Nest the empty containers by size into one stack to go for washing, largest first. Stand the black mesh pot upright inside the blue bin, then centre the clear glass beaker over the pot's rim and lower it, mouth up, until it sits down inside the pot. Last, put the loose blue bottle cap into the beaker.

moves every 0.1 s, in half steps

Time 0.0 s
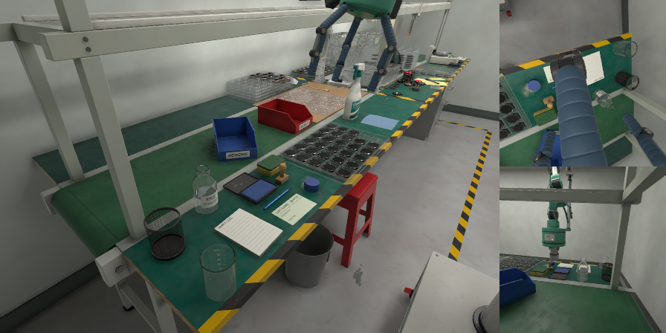C530 R544538402474595483483479404128e656384391

hold
R491504496503494502500
R475514491508486506500
R452526483514474511500
R433536476519464515500
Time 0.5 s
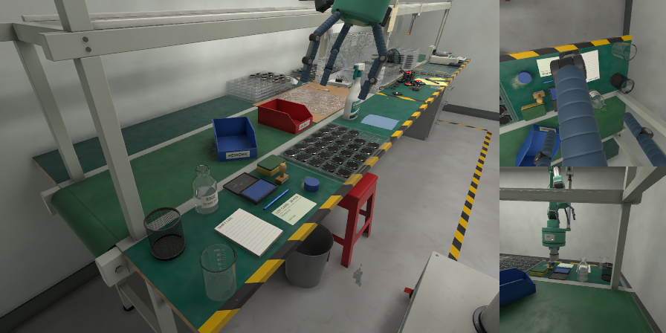C530 R537542400471595487498485401128e652386390

R419542471524458518500
R409548468527454521500
R406548465529454522500
R404548467530454520500
R406548465531456522500
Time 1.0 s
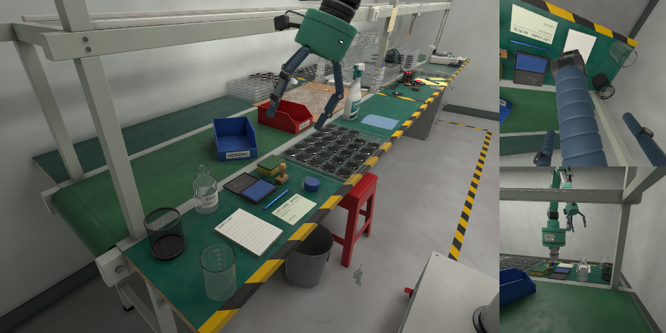C530 R513555391461592496539512409128e634395386

R407548467531456522500
R406548465531456522500
R404548464530456520497
R404548464528456519500
R406548465527456518500
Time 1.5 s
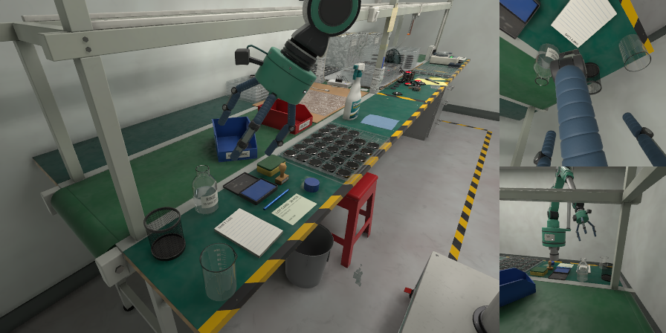C530 R491566383448586501564539434128e616409380

R405548463525456519500
R407548464527458521500
R407548464528458519500
R405548463530458520500
R411546465528462519500
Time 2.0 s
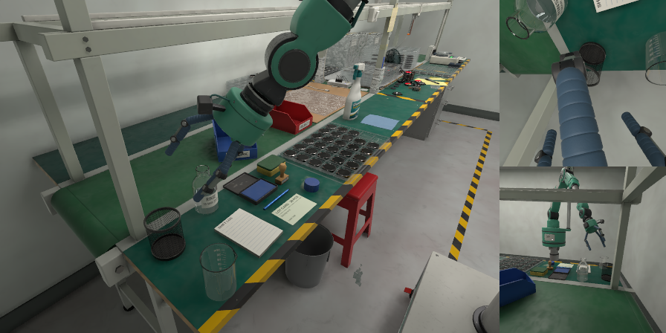C530 R464581372435576498575563479125e599427376

R420542469527466518500
R435534476523474515500
R453524482516480512500
R473510489508488509500
R488504496
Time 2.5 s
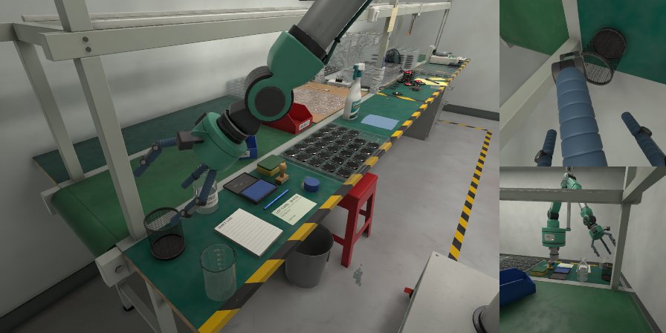C530 R451587368429570497570571503125e590441374

hold
hold
R499502502
R492514501
R484528505500500500493
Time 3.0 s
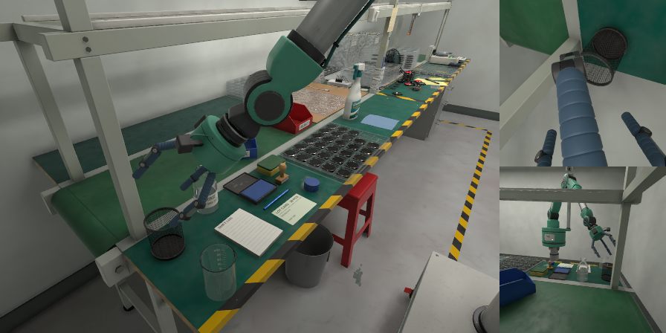C530 R450589367428570496569572503125e589442374

R472548507
R468560506500502500488
R469558504
R475546503502500501487
R484530505
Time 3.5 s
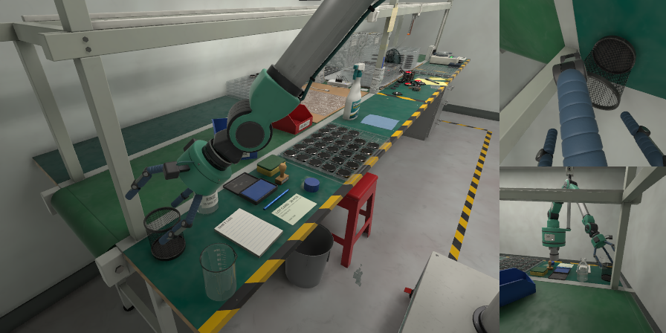C530 R442603369429570497570571503114e582456374

R490518503
R496506502
hold
R500498500
R501498498499500502478
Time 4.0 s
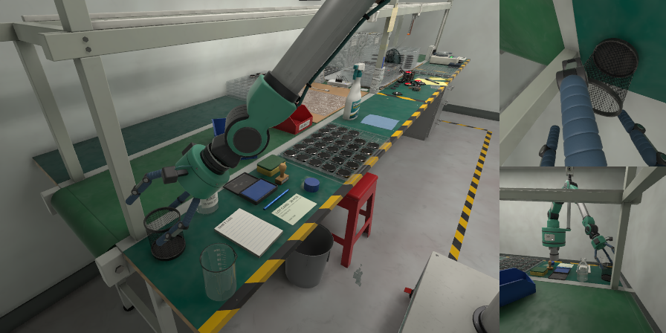C530 R441604369428570497570572503112e581458374

hold
R500500500
hold
hold
hold
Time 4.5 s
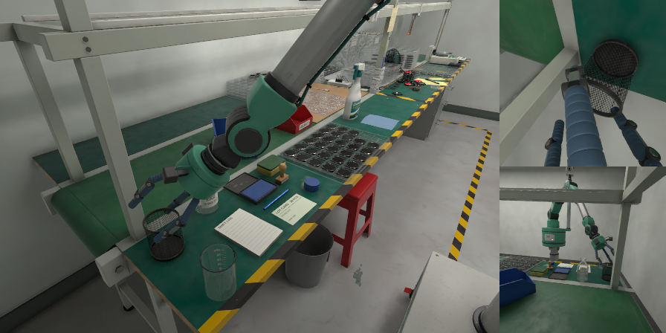C530 R441604369428569497569572503092e581459374

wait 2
R502480501
R503460502
R512432507500502500500
R526424515
R548424527500504500500
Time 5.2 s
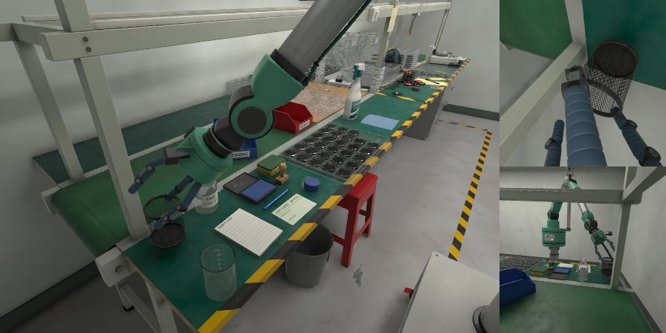C530 R444593370428569497569572502092e585449375

R569438538
R584460545501504498500
R589474551501506498500
R594486552500508497500
R593488556498508499500
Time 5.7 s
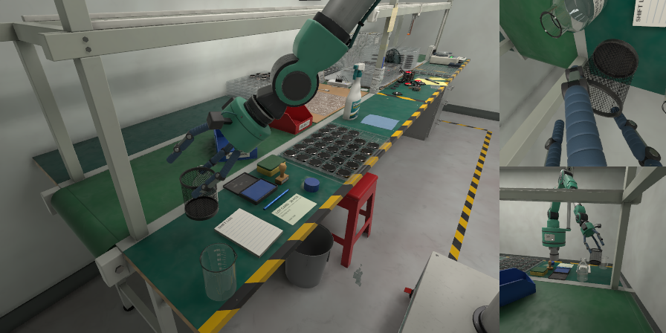C530 R465582382428569501569572499092e598431380

R588490565500508500500
R581494575501510498500
R570496586501512498500
R557498594501514498500
R543504601501514498500
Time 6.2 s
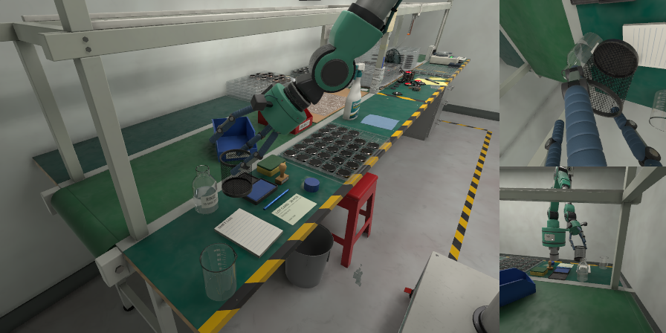C530 R485581402428569507569572493092e608423389

R527504606500514500500
R517508609498516499500
R507510609501516498500
R497508609501514498500
R490510611500514500500
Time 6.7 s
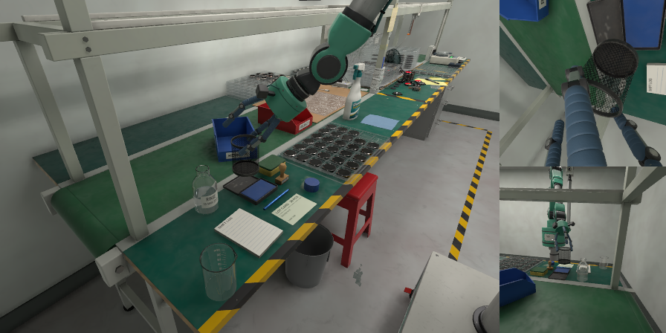C530 R488583430430570516568572484092e608425402

R486510610500514500500
R486512607503514500500
R486510607502514501500
R486512607502514501500
R486510607502514501500
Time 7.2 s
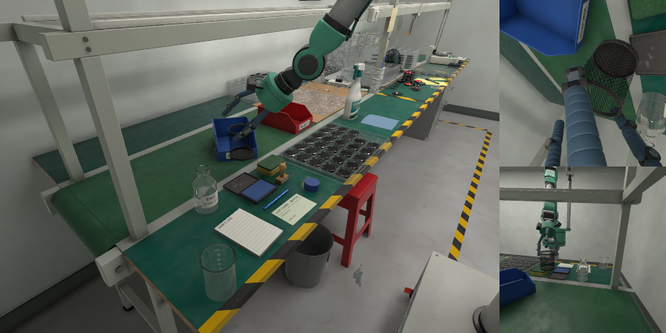C530 R484586459432569524565572476092e605432415

R484510606500512500500
R484508606500512500500
R484508603502510501500
R486508587502508501500
R487504573500508500500
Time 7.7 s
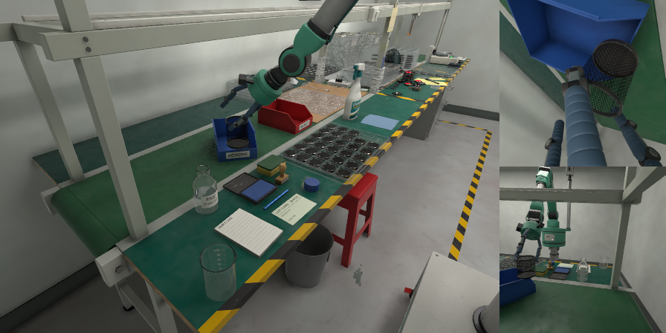C530 R480589485435570530563572470092e603440427

R491500551
R495502529503504500500
R499500514
hold
hold
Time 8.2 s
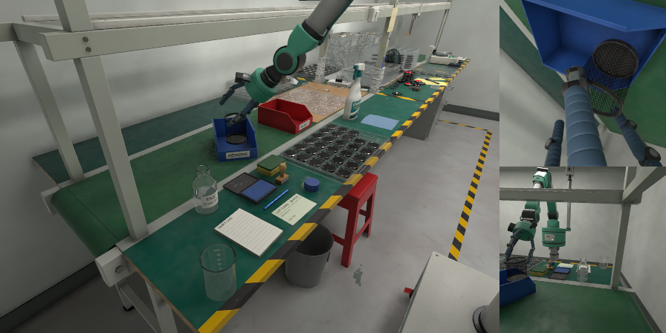C530 R478589493436569533562572469092e602443430

hold
hold
hold
R499512502
R497528500
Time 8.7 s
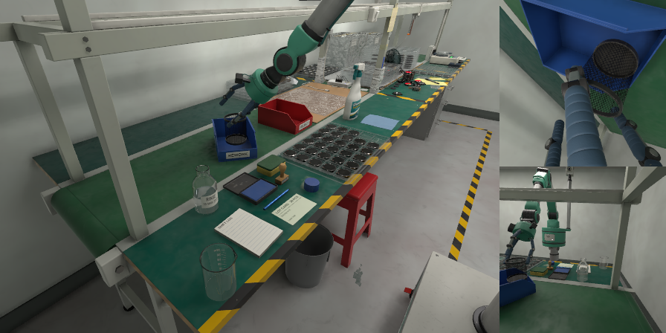C530 R478590493436569533562572469092e602444430

R496542502
R496544502
R499544502
R500538500
R500524500
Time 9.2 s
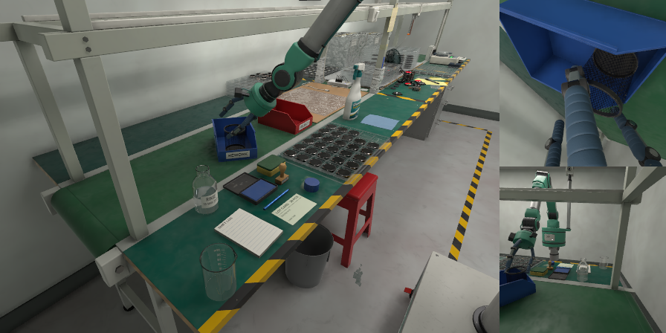C530 R477602493436569533562572469092e598452432

R501518498
hold
hold
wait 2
R500500500500500500513
hold
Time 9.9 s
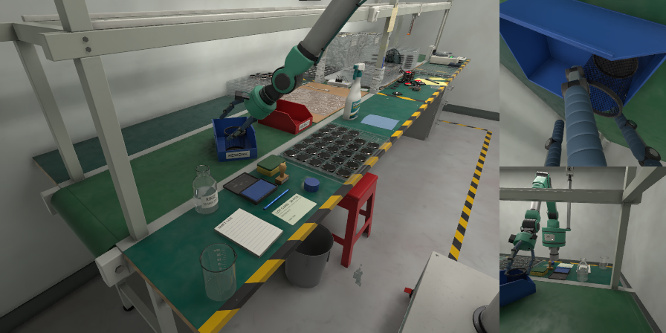C530 R477604493436569533562572469092e597454432

hold
hold
hold
hold
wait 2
R512484494
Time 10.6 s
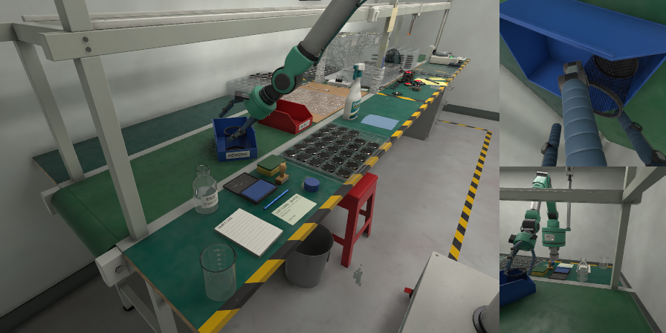C530 R477604493436569533562572469105e597454432

R525468487
R539446475
R545438461500498500500
R543438440500494500500
R536448417499490502500
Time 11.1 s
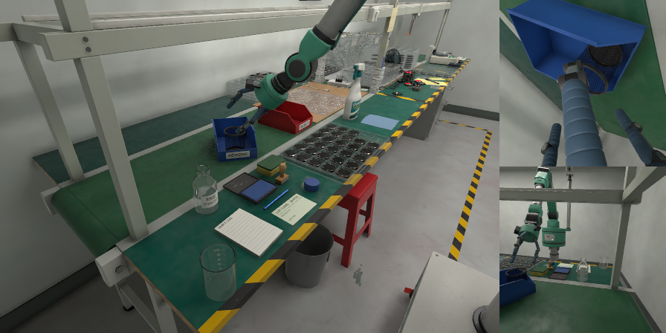C530 R487591485435569532562573470105e605439427

R519470399499488502500
R508488390502484501500
R499498386502482501500
R496502386500482503503
R496502386499482504500
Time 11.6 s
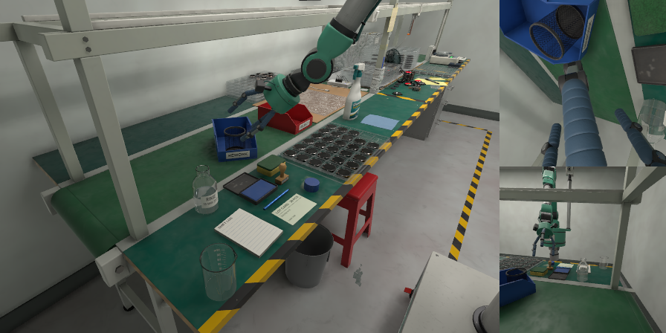C530 R489587460430567525564574478105e608431414

R495502385499480504500
R495500385499480504500
R496500386500482503500
R496500386500482503500
R496502386499480504500
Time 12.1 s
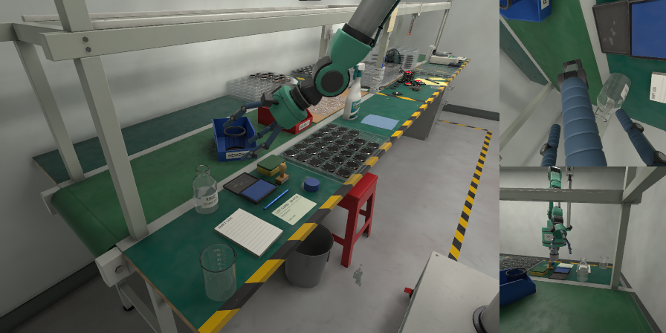C530 R489587427425565513564576490108e607429402

R494500387499478504500
R496502386498480503500
R498500385498480503500
R496502386499480504500
R495500388499478504500
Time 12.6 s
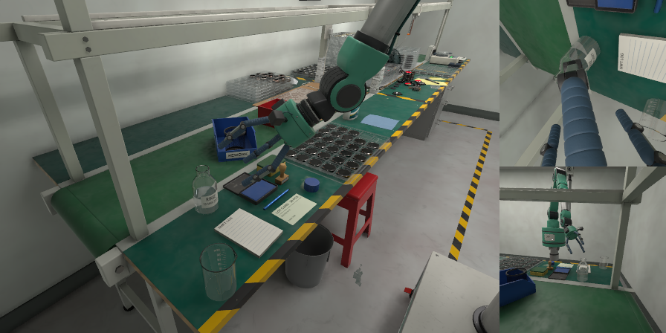C530 R488588397422562499562578501108e606429390

R496500386499480504503
R496498386498480503500
R496500386498480503500
R496500386498478503500
R498500388499478504500
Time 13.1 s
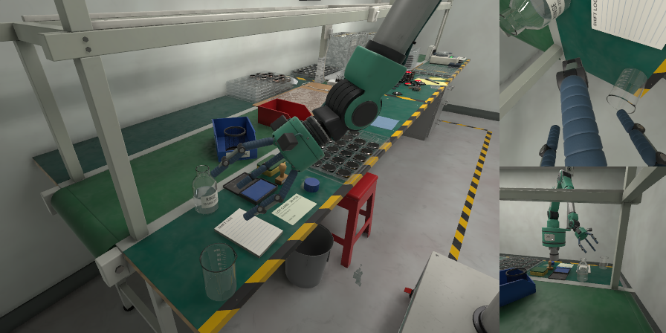C530 R487588367421560485559580512111e604430378

R496498396499482504500
R497500409498484503500
R496500429498486503500
R499500452499490502500
R501500476
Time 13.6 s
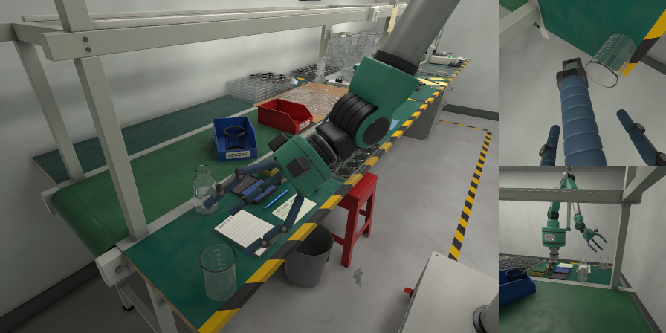C530 R487588347422557475555582518111e603432370

hold
hold
hold
R492510497
R482524494500500500495
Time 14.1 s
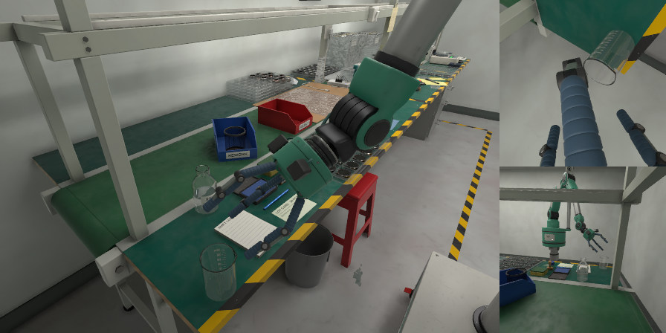C530 R487588345422557474554582519111e602433369

R472540491
R467546490499498502489
R472546491
R476538492
R485524493500500500500
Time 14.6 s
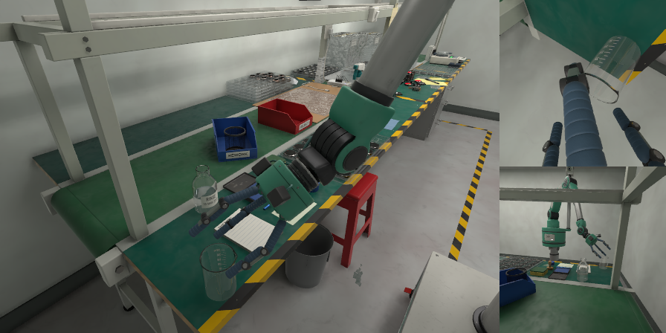C530 R479599343422557473554582519100e595444368

R491514496
R496506499
hold
hold
R503498500500500500480
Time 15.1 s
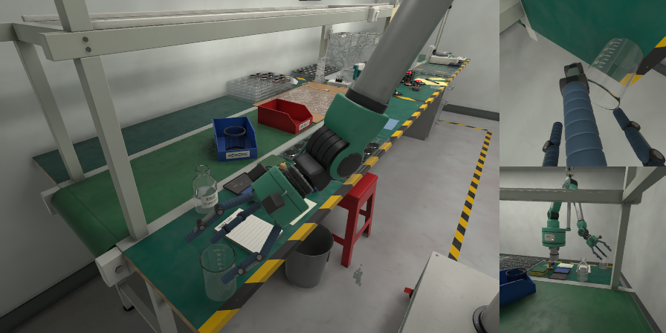C530 R477602342423557473554582519100e593446368

hold
R500500500
hold
hold
hold
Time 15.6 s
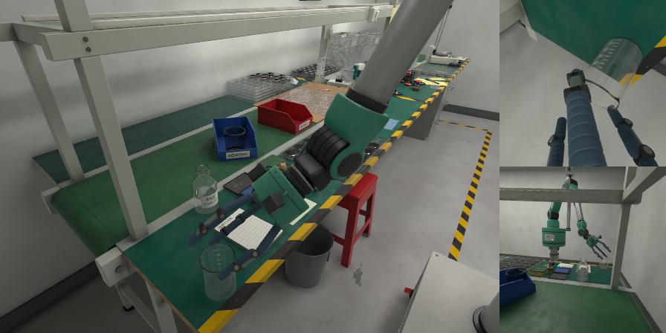C530 R477602342423557473554582519081e593446368

hold
hold
R500498500500500500496
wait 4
R500500500500500500506
hold
hold
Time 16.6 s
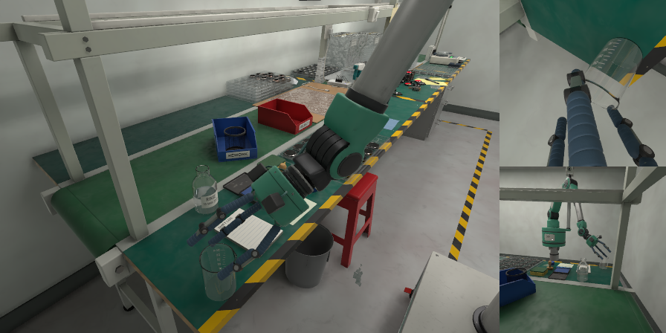C530 R477602342423557473554582519081e593446368

R502480504
R503460510
R505442529500504500500
R507440553500510500500
R512442577500514500500
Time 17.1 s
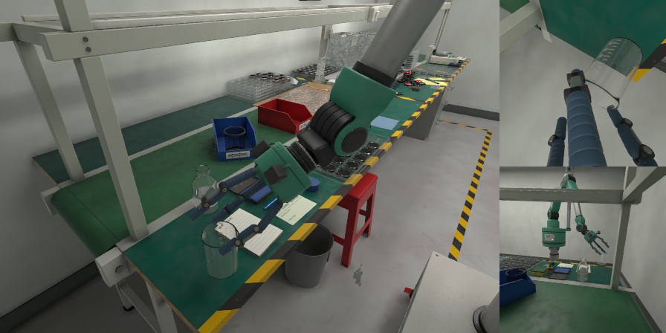C530 R479590350421557477555582516081e598438371

R515450592500516500500
R516462601500516500500
R515468605500518500500
R515468605500520500500
R515470605501520498500
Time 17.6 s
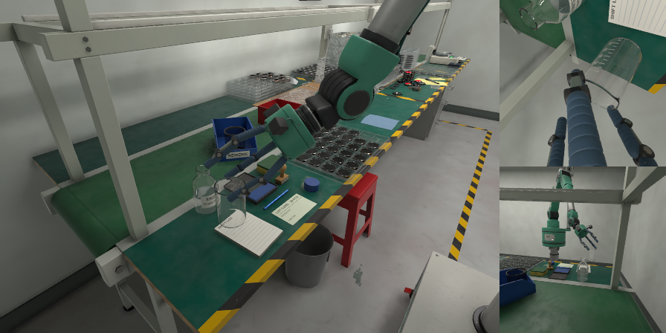C530 R483581376419557488557582507081e605428381

R515470605503518500500
R514470607502518501500
R514472607500520500500
R514474607501520498500
R511474607501520498500
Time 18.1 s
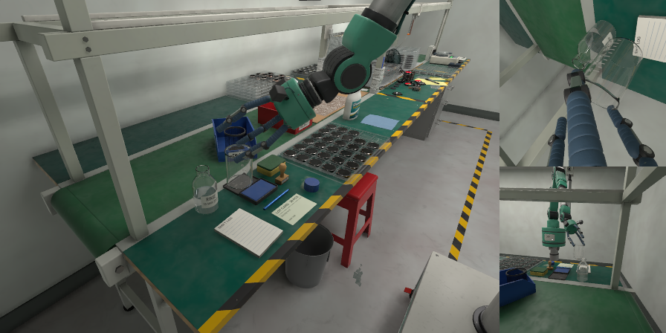C530 R486573404418557502557582499081e612422392

R508476607500520500500
R504480609500520500500
R499482610502520501500
R494484609502520501500
R489490610501520498500
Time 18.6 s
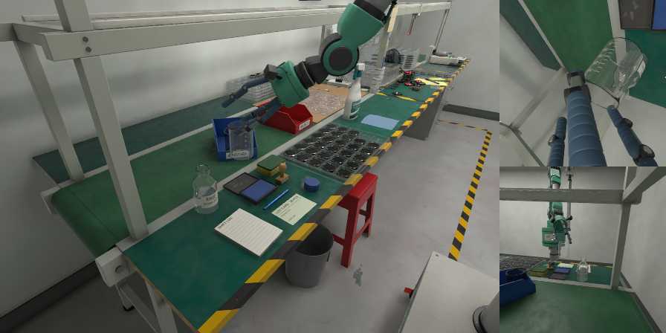C530 R486569432419557515556582489081e615420402

R482498609501518498500
R476504607502518501500
R476508607502518501500
R477510606500518500500
R480510608500516500500
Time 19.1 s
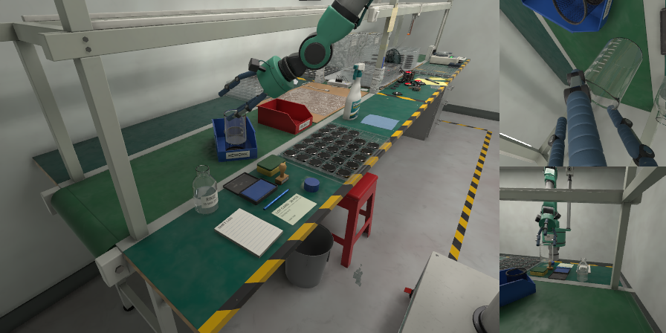C530 R480571460423558527554582480081e611426412

R484510609502514501500
R490510608502512501500
R492510605502512501500
R496508590500512500500
R498506574500510500500
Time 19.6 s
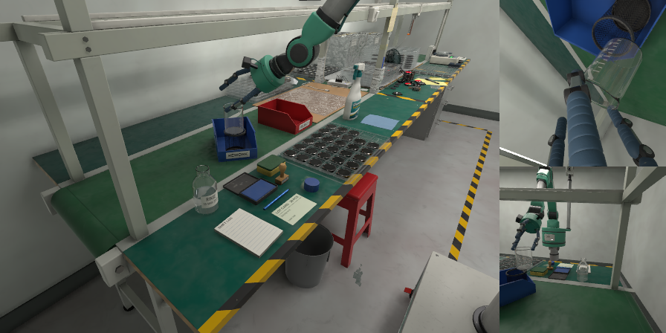C530 R478573486426558535552582475081e608434424

R498502552
R500504533501504498500
hold
R500496503
hold
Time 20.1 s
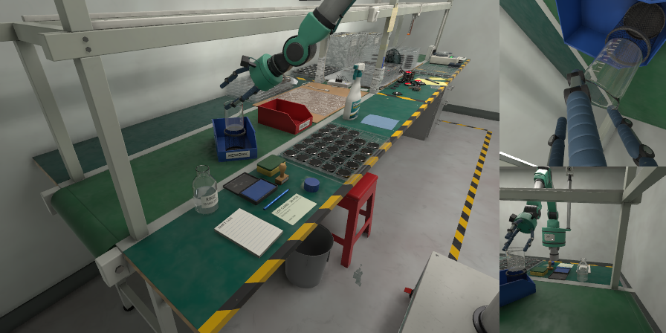C530 R478574492427558537552582474081e608436427

R500500500
R500502500
R500512500
R503524500
R503538500
R503546500
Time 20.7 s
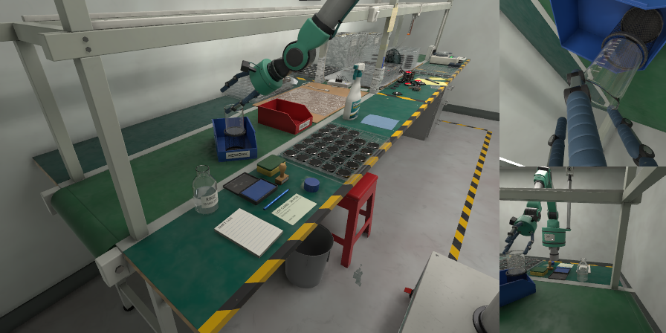C530 R478579492427558537552582474081e606439428

R500554500
R500560500
R500558500
R500548500
R500534500
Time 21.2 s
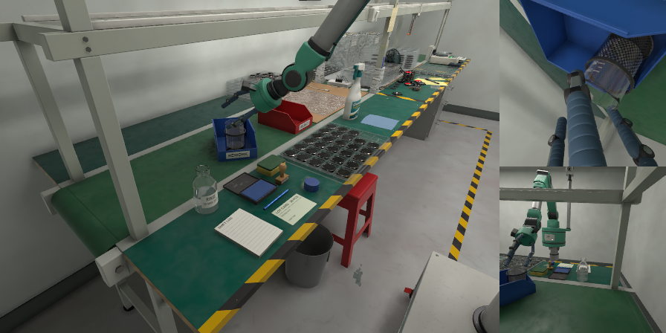C530 R478592493427558537552582474081e601449430

R499526502
R500514500
hold
hold
hold
R500500500499500502518
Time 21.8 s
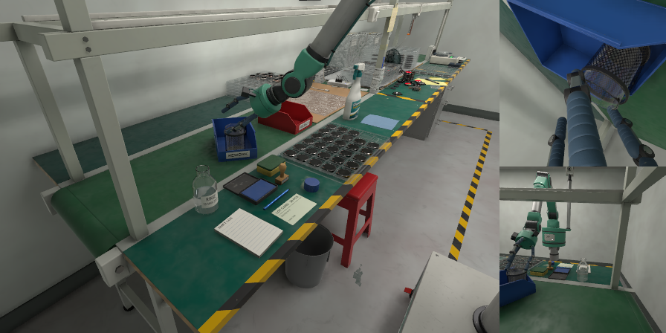C530 R478597493427558537552582474081e600452431

hold
hold
hold
hold
hold
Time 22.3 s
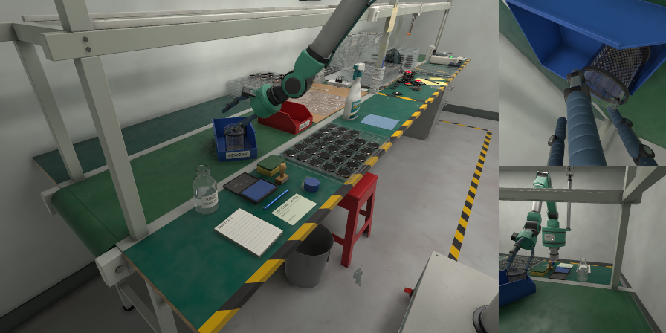C530 R478597493427557537551582474086e600452431

hold
hold
hold
hold
R512486494
R527472485
